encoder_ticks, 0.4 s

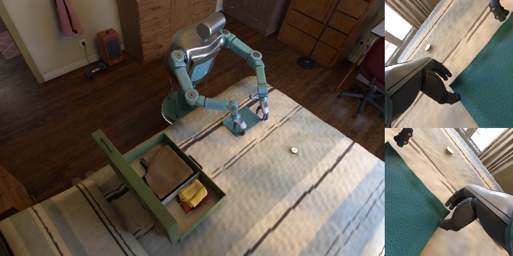R joints 85 20 -66 65 46 -66 34, 724 -139 44, -9 -1 -100, 99 14 -9, 40, tips 15 19 124, 21 74 126, 4 75 125. L joints 101 14 -95 55 69 -54 37, 736 98 50, -11 3 -99, -97 20 11, 51, tips 15 -14 125, 21 -79 125, 4 -80 125. Torso joints 114. Base. Camera 1229 -1156 1409, -42 45 -79, 66 75 7
3016,2281,1297,2789,2571,1292,2440,40,15,19,124,21,74,126,4,75,125,3195,2210,967,2670,2836,1438,2465,51,15,-14,125,21,-79,125,4,-80,125,114,0,0,2048

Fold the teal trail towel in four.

3016,2260,1301,2731,2548,1354,2421,40,15,19,124,21,75,126,4,75,125,3218,2282,971,2779,2815,1423,2501,54,15,-12,125,21,-81,125,4,-81,125,114,0,0,2048
